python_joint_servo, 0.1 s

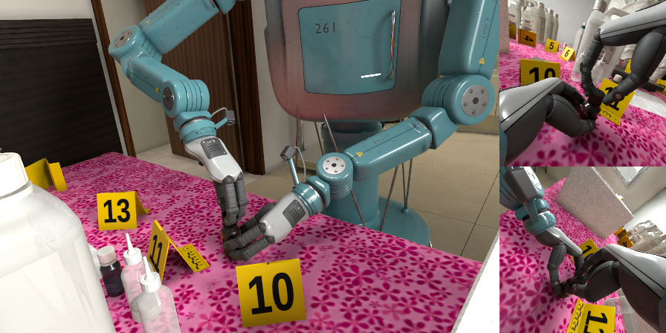R joints 58 56 -73 114 43 -40 13, 489 -171 84, 0 0 -100, 65 76 0, 16, tips 15 31 124, 22 61 125, 3 61 125. L joints 31 -2 -59 66 -55 -15 138, 490 -167 28, 11 -86 -50, -99 -13 0, 27, tips 16 -26 124, 22 -68 125, 5 -68 125. Torso joints 81. Camera 948 65 363, -86 -36 -35, -35 93 -9
right.servo_j([1.016, 0.971, -1.278, 1.983, 0.750, -0.690, 0.236])
right.gripper.move(0.016)
right.move_thumb(0.015, 0.031, 0.124)
right.move_index(0.022, 0.061, 0.125)
right.move_middle(0.003, 0.061, 0.125)
left.servo_j([0.549, -0.029, -1.025, 1.160, -0.952, -0.260, 2.412])
left.gripper.move(0.027)
left.move_thumb(0.016, -0.026, 0.124)
left.move_index(0.022, -0.068, 0.125)
left.move_middle(0.005, -0.068, 0.125)
torso.move(0.081)

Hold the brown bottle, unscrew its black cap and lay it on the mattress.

right.servo_j([1.302, 0.969, -1.568, 1.856, 1.283, -0.560, -0.388])
right.gripper.move(0.001)
right.move_thumb(0.018, 0.056, 0.114)
right.move_index(0.020, 0.046, 0.119)
right.move_middle(0.004, 0.052, 0.121)
left.servo_j([0.550, -0.029, -1.025, 1.159, -0.952, -0.259, 2.413])
left.gripper.move(0.012)
left.move_thumb(0.019, -0.053, 0.115)
left.move_index(0.021, -0.050, 0.119)
left.move_middle(0.004, -0.058, 0.122)
